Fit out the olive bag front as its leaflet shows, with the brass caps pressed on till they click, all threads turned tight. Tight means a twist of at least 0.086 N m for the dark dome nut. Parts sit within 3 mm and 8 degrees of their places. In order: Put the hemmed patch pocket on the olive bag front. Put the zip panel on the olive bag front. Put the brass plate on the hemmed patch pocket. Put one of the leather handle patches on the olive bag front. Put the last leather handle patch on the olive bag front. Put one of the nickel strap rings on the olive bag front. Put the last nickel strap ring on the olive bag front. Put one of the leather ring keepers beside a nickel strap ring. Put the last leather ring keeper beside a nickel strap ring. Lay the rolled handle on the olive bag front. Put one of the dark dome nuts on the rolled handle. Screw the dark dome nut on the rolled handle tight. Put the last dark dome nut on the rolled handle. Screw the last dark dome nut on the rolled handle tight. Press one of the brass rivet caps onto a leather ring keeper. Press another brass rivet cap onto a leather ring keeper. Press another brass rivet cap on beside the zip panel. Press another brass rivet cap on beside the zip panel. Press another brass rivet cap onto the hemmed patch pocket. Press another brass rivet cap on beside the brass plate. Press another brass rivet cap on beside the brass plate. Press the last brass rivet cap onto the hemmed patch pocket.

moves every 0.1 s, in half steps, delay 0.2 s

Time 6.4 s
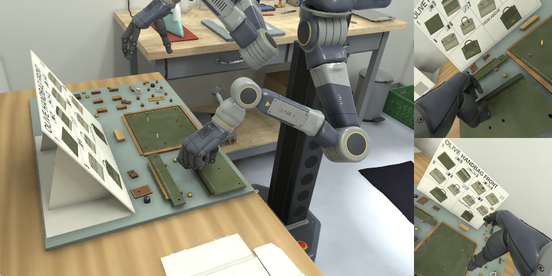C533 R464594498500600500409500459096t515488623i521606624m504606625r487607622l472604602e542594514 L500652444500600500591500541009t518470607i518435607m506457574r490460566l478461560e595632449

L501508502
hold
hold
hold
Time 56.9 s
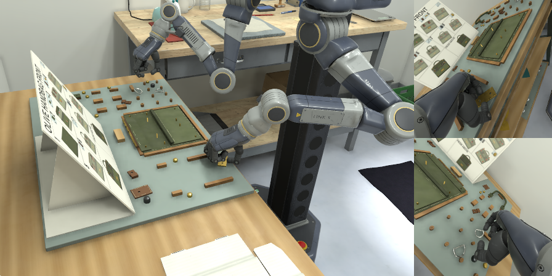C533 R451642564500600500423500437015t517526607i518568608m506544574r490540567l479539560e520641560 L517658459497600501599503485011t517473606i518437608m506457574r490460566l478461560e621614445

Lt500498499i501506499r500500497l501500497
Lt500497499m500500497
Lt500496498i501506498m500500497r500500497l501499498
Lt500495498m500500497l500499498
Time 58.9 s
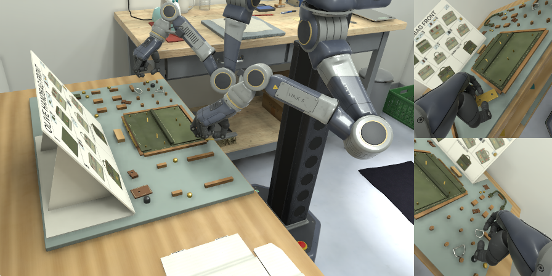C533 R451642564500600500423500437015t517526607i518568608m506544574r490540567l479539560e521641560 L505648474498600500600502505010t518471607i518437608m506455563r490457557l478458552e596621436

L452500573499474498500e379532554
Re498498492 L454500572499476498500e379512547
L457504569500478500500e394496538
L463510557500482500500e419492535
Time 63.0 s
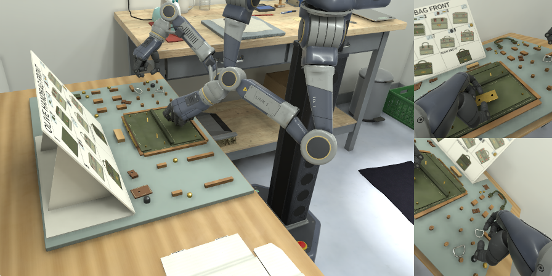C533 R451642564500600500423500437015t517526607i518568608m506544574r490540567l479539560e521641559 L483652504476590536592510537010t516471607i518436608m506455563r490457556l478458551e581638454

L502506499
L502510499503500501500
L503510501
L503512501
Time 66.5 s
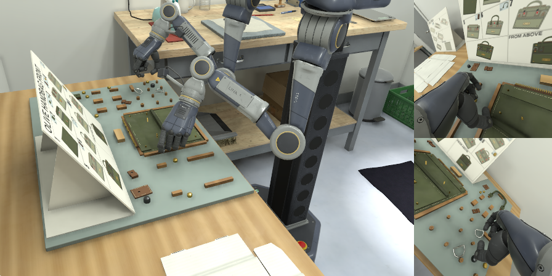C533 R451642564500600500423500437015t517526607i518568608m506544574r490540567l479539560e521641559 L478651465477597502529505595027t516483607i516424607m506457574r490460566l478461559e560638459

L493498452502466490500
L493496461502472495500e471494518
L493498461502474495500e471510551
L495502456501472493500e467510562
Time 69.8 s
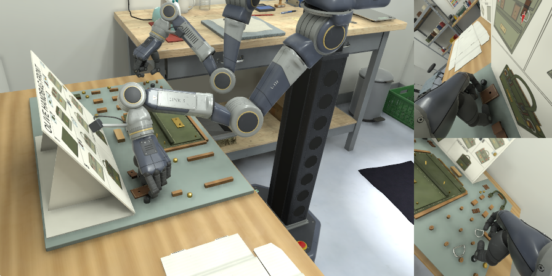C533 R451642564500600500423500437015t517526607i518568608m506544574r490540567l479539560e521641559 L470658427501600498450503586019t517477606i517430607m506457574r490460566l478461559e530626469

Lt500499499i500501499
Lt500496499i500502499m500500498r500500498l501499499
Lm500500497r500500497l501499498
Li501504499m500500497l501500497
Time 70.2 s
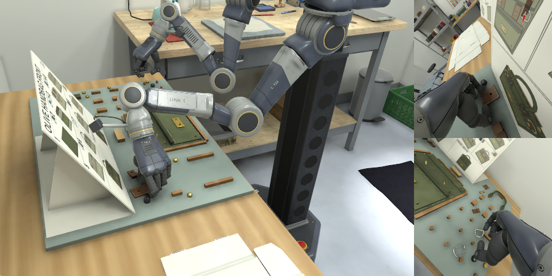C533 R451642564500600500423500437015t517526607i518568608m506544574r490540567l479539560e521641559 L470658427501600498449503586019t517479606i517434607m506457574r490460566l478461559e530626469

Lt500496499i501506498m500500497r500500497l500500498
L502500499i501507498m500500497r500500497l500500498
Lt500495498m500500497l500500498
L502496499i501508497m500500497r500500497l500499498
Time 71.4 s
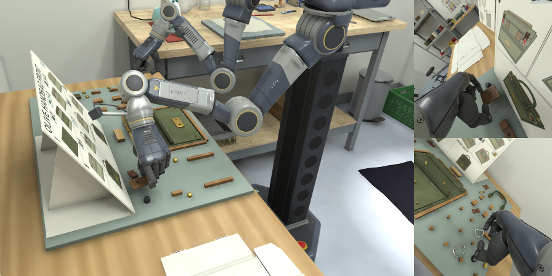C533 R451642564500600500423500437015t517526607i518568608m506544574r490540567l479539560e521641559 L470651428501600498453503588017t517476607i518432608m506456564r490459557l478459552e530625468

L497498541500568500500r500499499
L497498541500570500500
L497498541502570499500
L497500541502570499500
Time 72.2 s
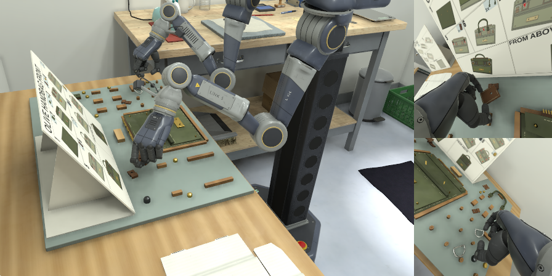C533 R451642564500600500423500437015t517526607i518568608m506544574r490540567l479539560e521641559 L468650444500600498548502588017t517476607i518432608m506455563r490457556l478458551e549639471

L497498541500570500500
L495500542500570500500
L497500541502570499500
L497498541502572499500
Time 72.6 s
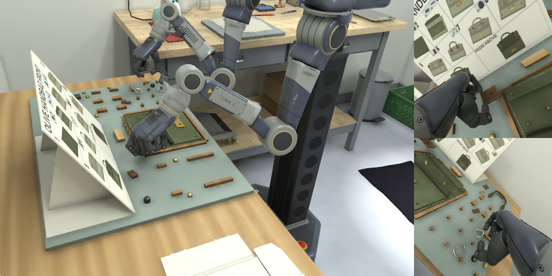C533 R451642564500600500423500437015t517526607i518568608m506544574r490540567l479539560e520641559 L466650455499600499590501544017t517476607i518432608m506455563r490457556l478458551e555641470

L497498541500572500500
L497500541500570500500
L497500541502570499500
L498500543502572499500
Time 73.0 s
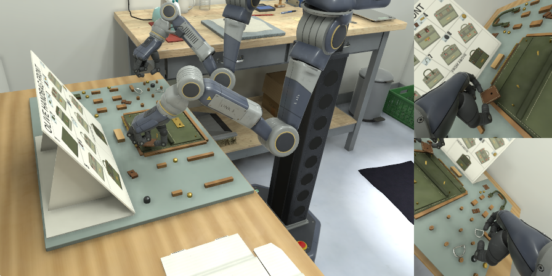C533 R451642564500600500423500437015t517526607i518568608m506544574r490540567l479539560e520641559 L465650464499600499600501490017t517476607i518432608m506455563r490457556l478458551e556640468

L497498541500572500500
L495498542500570500500
L497500541500568500500
L498502538500564500500
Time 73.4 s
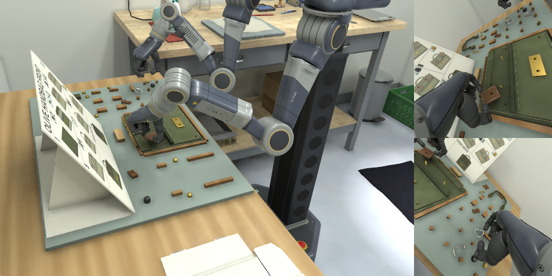C533 R451642564500600500423500437015t517526607i518568608m506544574r490540567l479539560e520641559 L464650473500600500580500440017t517476607i518432608m506455563r490457556l478458551e551637463

L498504534500554500500
L499506522500536500500
L501506511502518499500
hold
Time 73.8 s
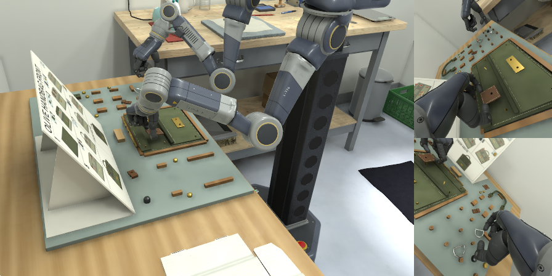C533 R451642564500600500423500437015t517526607i518568608m506544574r490540567l479539560e520641559 L463651481500600500546500411017t517476607i518432608m506455563r490457556l478458551e542631459

L503500501500502500500
hold
hold
hold
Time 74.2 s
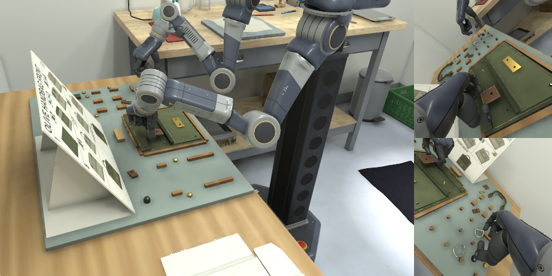C533 R451642564500600500423500437015t517526607i518568608m506544574r490540567l479539560e520641559 L463651482500600500541500409017t517476607i518432608m506455563r490457556l478458551e540629459

L500500500502500495500
L500502500505500491500
L501506502506500493500
L503510501505500496500
L503510501
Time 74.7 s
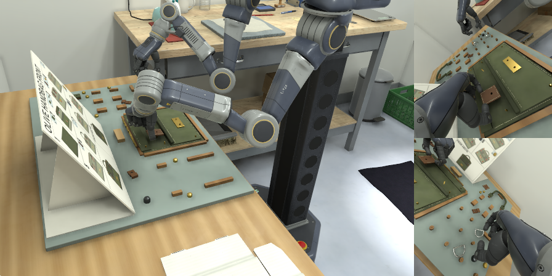C533 R451642564500600500423500437015t517526607i518568608m506544574r490540567l479539560e520641559 L463652482504600502540500409017t517476607i518432608m506455563r490457556l478458551e539628459

L503510501
L503510501
L502510499
L500508500
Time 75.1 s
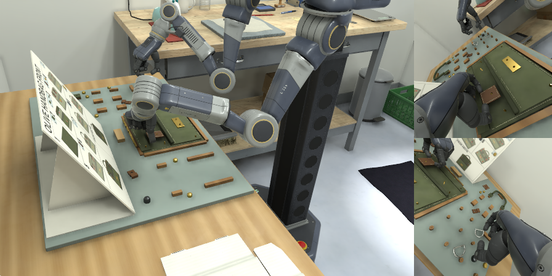C533 R451642564500600500423500437015t517526607i518568608m506544574r490540567l479539560e520641559 L463654482506600504540501409017t517476607i518432608m506455563r490457556l478458551e539629459

L501506502
L503502501
hold
hold
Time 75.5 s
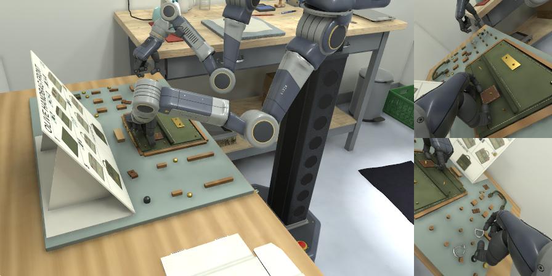C533 R451642564500600500423500437015t517526607i518568608m506544574r490540567l479539560e520641559 L463656482505600504540501409017t517476607i518432608m506455563r490457556l478458551e540629460

hold
Lt500497499i500504499
Lt501500500i500501500
Lt500502500i500498500
Lt499503500i500497500
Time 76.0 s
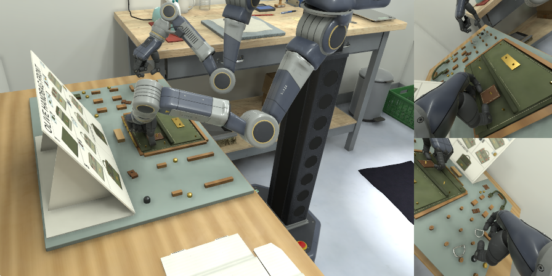C533 R451642564500600500423500437015t517526607i518568608m506544574r490540567l479539560e520641559 L463656482506600504540501409017t517476607i518432608m506455563r490457556l478458551e540629460

Lt499504500i500496500
Lt499502500i499496500m500501505r500500503l500502504
Lm500500506r500501504l500501503
Lt500499499m500499507r500502507l501502506
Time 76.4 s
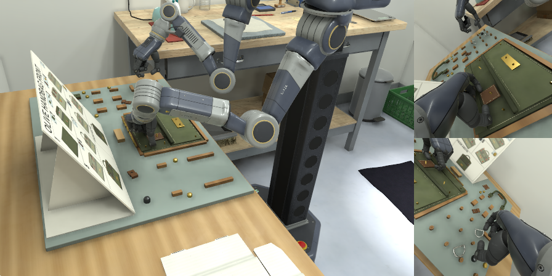C533 R451642564500600500423500437015t517526607i518568608m506544574r490540567l479539560e520641559 L463656482506600504540501409022t517479607i518429608m506455563r490457556l478458551e540629460

Lm500500506r500501504l500500503
Lm500501505r500499504l500500503
Lr500500502l500500502
Lm500500502r500500502
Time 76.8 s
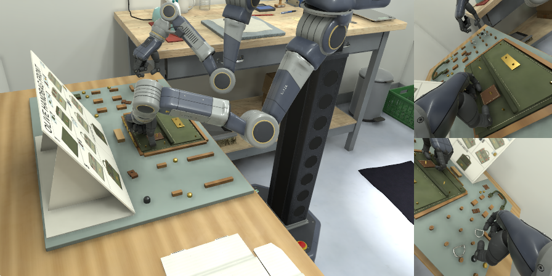C533 R451642564500600500423500437015t517526607i518568608m506544574r490540567l479539560e520641559 L463656482506600504540501409023t517479606i517427608m506455570r490459562l479460556e540629460

hold
L501496502r500501501l500500501
L501492502r500501501
L504484498e496490491
L506476495500498500500r500500501l501501501e499492487
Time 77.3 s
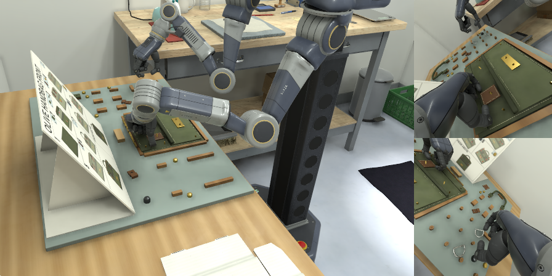C533 R451642564500600500423500437015t517526607i518568608m506544574r490540567l479539560e520641559 L463656482506600504540501409023t517479606i517427608m506456574r490459565l478460558e540629460

L517472485500486500500
L534474469498470501500
L554476451498456501500
L572480436498442501500
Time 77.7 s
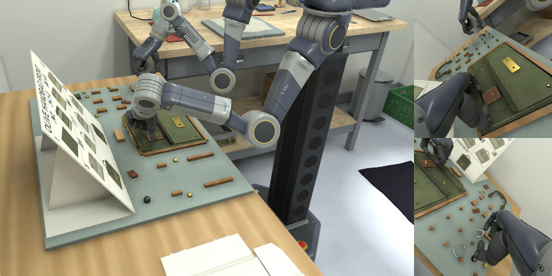C533 R451642564500600500423500437015t517526607i518568608m506544574r490540567l479539560e521641559 L465652481505600504545501411023t517479606i517427608m506456574r490460566l479461560e541629458

L580482425496434502500
L582482425496432502500
L582482425496430500500
L579484424496430500500
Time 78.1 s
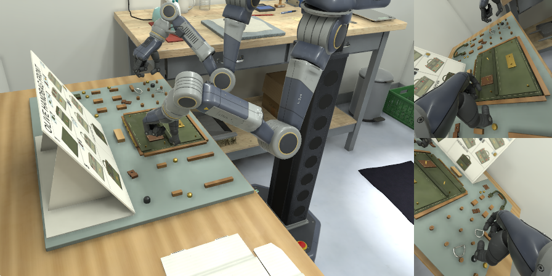C533 R452642564500600500423500437015t517526607i518568608m506544574r490540567l479539560e520641559 L479647467502600504577501437023t517479606i517427608m506456574r490460566l479461560e557638461

L578484426496434500500
L577484429497436497500
L563486440497446497500
L544490457497462497500
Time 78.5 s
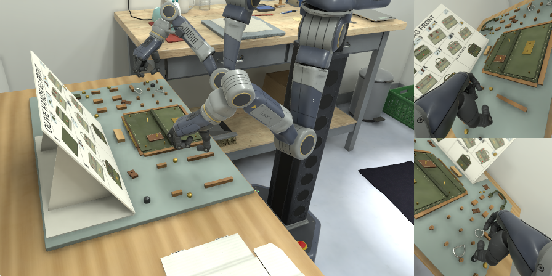C533 R451642564500600500423500437015t517526607i518568608m506544574r490540567l479539560e520641559 L497643450499600502599501485023t517479606i517427608m506456574r490460566l479461560e570644471

L527494477497478499500
hold
hold
hold
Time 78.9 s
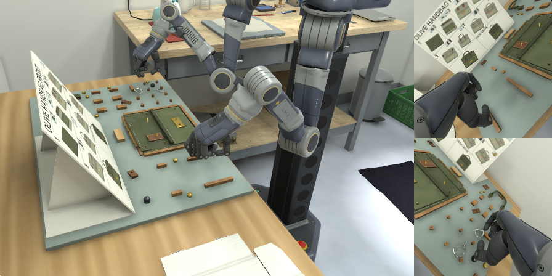C533 R451642564500600500423500437015t517526607i518568608m506544574r490540567l479539560e520641559 L507641440500600500599500516023t517479606i517427608m506456574r490460566l479461560e573646475

hold
B500500501
B500498509
B499493525
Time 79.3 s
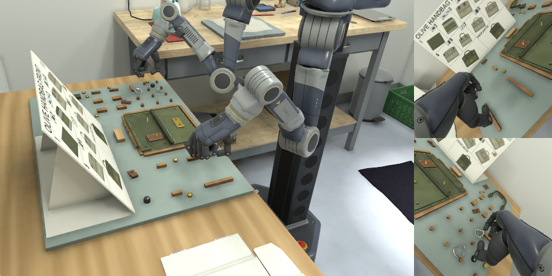C533 R451642564500600500423500437015t517526607i518568608m506544574r490540567l479539560e520641559 L507641440500600500599500516023t517479606i517427608m506456574r490460566l479461560e573646475

B498489541
L502498504 B498486554
B499484562
B499483564
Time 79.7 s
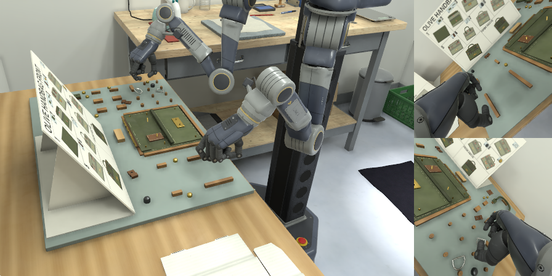C533 R449642555500600500429500430015t517526607i518568608m506544574r490540567l479539560e519641558 L516641438500600500597500525023t517479606i517427608m506456574r490460566l479461560e577646478

B498484561
B498486552
B499490540
B499494524
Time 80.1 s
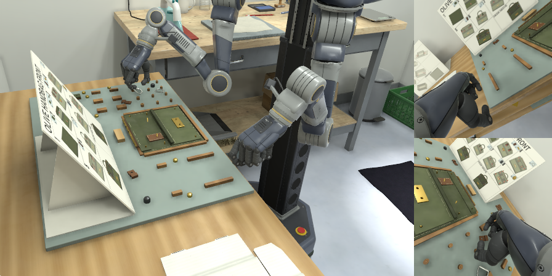C533 R447642538500600500444500417015t517526607i518568608m506544574r490540567l479539560e515641554 L535641435500600500590500543023t517479606i517427608m506456574r490460566l479461560e588646486

hold
hold
hold
hold
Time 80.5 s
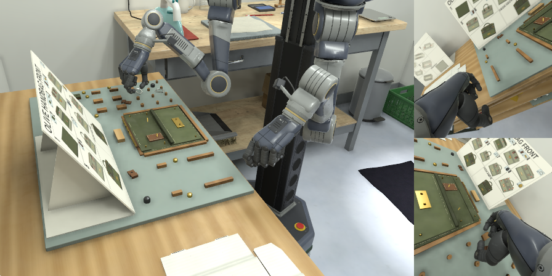C533 R447642533500600500449500414015t517526607i518568608m506544574r490540567l479539560e514641552 L541641435500600500587500549023t517479606i517427608m506456574r490460566l479461560e592646491

hold
R485502496500506500500t499493500i499507500
R465506486500514500500t498489502i498513503
R441510472500522500500t498489503
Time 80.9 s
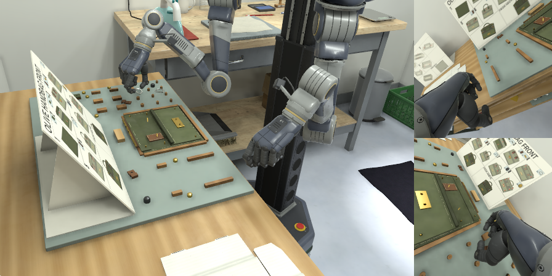C533 R447642533500600500448500415015t517526607i518568608m506544574r490540567l479539560e514641552 L541641435500600500588500548023t517479606i517427608m506456574r490460566l479461560e592646490

R419514463500530500500t499493502
R404518459499538503500
R398518457499540503500e470466454
R398516457501540502500e465460452
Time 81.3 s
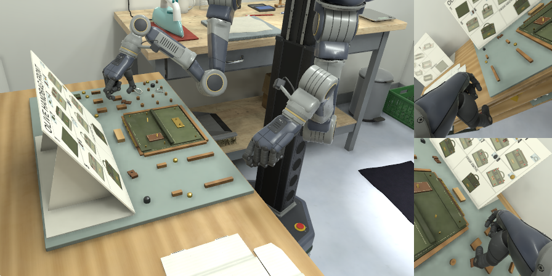C533 R432645526501600500433501426033t516514609i516580611m506544574r490540567l479539560e510638546 L541641435500600500588500548023t517479606i517427608m506456574r490460566l479461560e592646490

R398516457501540502500e459460459
R403518457499538503500e457460465
R411516460499534503500
R434510471500526504500
